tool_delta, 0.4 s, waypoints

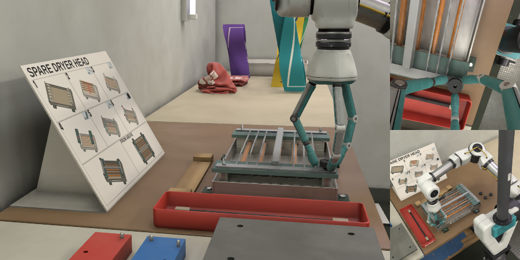R 239 257 913, 0 100 0, 89 0 -46, 31, tips 0 -22 199, 18 11 199, -19 11 199. Camera 325, 0 21 98, 100 0 0

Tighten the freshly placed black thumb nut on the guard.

R500500500500500371503t500499500i501501500m500500500
